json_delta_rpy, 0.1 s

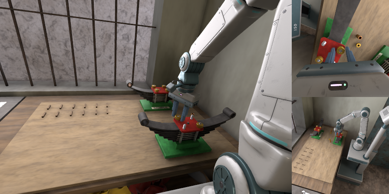R 402 -35 149, 0 0 -100, 88 48 0, 34. Base. Camera -32 256 462, 86 -27 -44, -25 -96 11

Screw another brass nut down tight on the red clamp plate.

{"arm": {"position": {"x": 0.0, "y": -0.2, "z": -0.3}, "rotation": {"roll": 0.1, "pitch": -0.1, "yaw": -0.1}, "grip": 0.19}}
